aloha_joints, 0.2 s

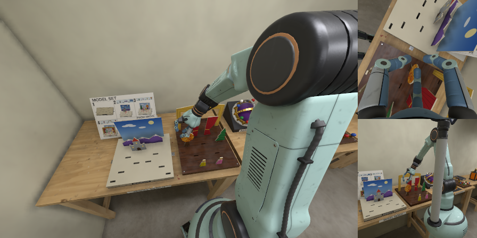R joints 16 11 121 39 50 -29, 415 5 198, 14 45 -88, 97 -25 2, 29, tips 0 -23 146, 19 11 147, -19 11 147. Torso joints 319. Base. Camera 43 178 700, 65 -28 -70, -39 -92 0
[0.278, 0.199, 2.111, 0.688, 0.878, -0.506, 0.21, 0.000, -0.023, 0.146, 0.019, 0.011, 0.147, -0.019, 0.011, 0.147, 0.319, 0.000, 0.000, 0.000]

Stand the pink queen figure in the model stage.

[0.369, 0.171, 2.188, 0.631, 0.859, -0.570, 0.20, 0.000, -0.023, 0.146, 0.019, 0.011, 0.147, -0.019, 0.011, 0.147, 0.319, 0.000, 0.000, 0.000]
